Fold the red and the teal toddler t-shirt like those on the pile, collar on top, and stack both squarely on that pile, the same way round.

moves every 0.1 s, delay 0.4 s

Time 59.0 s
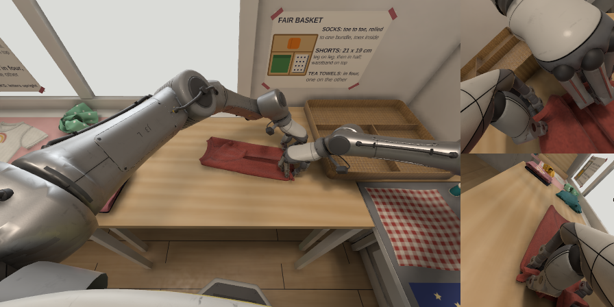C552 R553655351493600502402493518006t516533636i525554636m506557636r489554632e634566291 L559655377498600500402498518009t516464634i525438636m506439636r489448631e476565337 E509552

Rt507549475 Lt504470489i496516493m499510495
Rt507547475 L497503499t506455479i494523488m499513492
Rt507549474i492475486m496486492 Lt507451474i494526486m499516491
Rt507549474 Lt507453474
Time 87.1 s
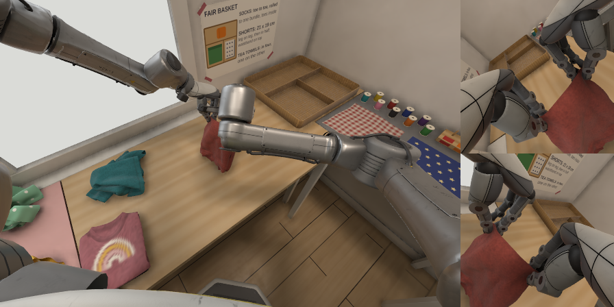C552 R506620370494600504530498595002t516537634i526554636m508557638r489552632e584588315 L484620387505600496416502446001t516462634i526446636m508444638r489449632e405520331 E509552

Rt506544477 Lt506455476
Rt506544477 Lt506455476
Rt506544477 Lt506455476
Rt506544477 Lt506455476
Rt506544477 Lt506455476
Rt506544477 Lt506455476
Rt506544477 Lt506455476
Rt506544477 Lt506455476
Rt506544477 Lt506455476
Rt506544477 Lt506455476
R502495497501498500500t506544477 L501495496501499500500t506455476
R507486493501493499500t506544477 L502486487502494499500t506455476
R511477489502489498500t506544477 L504477479502489499500t506455476
R514473487503488499500t506544477 L506473475502487499500t506455476
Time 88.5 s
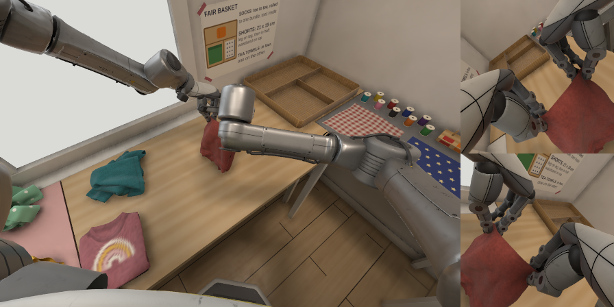C552 R506620370494600504530498595002t516537634i526554636m508557638r489552632e584588314 L484620387505600496416502446001t516462634i526446636m508444638r489449632e405520331 E509552

R516473486503488499500t506544477 L508473475503487499500t506455476
R515475487502488498500t506544477 L510475476503488499500t506455476
R514476487502488498500t506544477 L510476477502490499500t506455476
R514477486502490499500t506543477 L510477478502491499500t506455476e515473487
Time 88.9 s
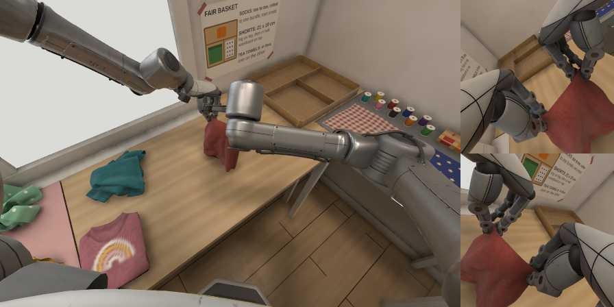C552 R509614367496600506519495598002t516537634i526554636m508557638r489552632e589585314 L485614381507600499423505437001t516462634i526446636m508444638r489449632e405513328 E509552

R514478485502492500500t506543477e523488496 L511478477502492500500t506455476e513478488
R515478484502492499500t506543477e523486494 L512478476502492500500t506455476e511480490
R515477484502492499500t506543477 L513478476503492500500t506455476e512481492
R514481484502492499500t506543477 L512481477503492500500t506455476e511485494
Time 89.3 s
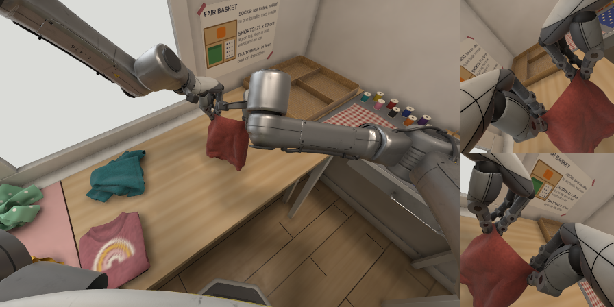C552 R515603362497599509501491600001t516538634i526554636m508557638r489552632e599580313 L489603371509600505435509424001t516462634i526446636m508444638r489449632e409496323 E509552

R513483486502493500500t506543477 L511484480502494500500t506455476e509489495
R510488489501495500500t506543477 L508488485501495500500t506455476e507493497
R506492493500497500500t506543477 L505492489501497500500t506455476e505497499
R503495497t506543477 L502496494t506455476e503499501
